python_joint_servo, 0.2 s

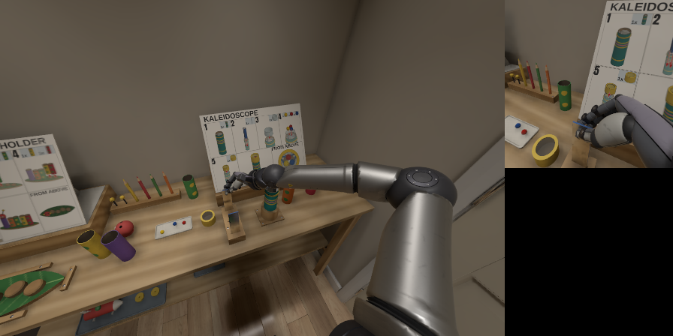R joints 125 54 44 108 97 14 -113, 548 -76 136, 1 69 -72, 100 -2 0, 0, tips 12 34 105, 20 44 106, 5 45 104, -9 36 47. Torso joints 675. Base. Head -19 39. Camera 132 -29 578, 73 -25 -64, -32 -95 0
arm.servo_j([2.182, 0.938, 0.765, 1.893, 1.691, 0.249, -1.976])
arm.gripper.move(0.000)
arm.move_thumb(0.012, 0.034, 0.105)
arm.move_index(0.020, 0.044, 0.106)
arm.move_middle(0.005, 0.045, 0.104)
arm.move_ring(-0.009, 0.036, 0.047)
torso.move(0.675)
base.move(0.000, 0.000, 0.000)
head.move(-0.327, 0.687)

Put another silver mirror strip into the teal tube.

arm.servo_j([2.145, 0.984, 0.877, 1.894, 1.680, 0.343, -1.982])
arm.move_thumb(0.014, 0.046, 0.100)
arm.move_index(0.018, 0.038, 0.103)
arm.move_middle(0.005, 0.041, 0.103)
